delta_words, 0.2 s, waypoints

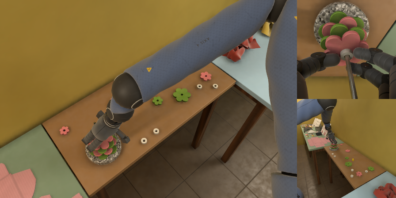R -183 798 395, -40 91 13, -61 -16 -77, 16, tips 0 -23 159, 15 21 160, -15 10 159. Base. Camera 893, 0 82 58, 100 0 0

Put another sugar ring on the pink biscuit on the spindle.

R up 9 open 13t500496500i500506500m500512501
